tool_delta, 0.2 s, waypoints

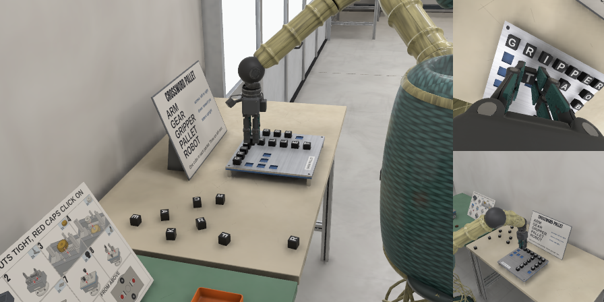R 56 710 1583, -2 100 -1, 15 1 99, 24. Base. Camera 833, -2 43 90, 100 4 0

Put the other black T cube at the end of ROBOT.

R423586499499499501476 B500500500
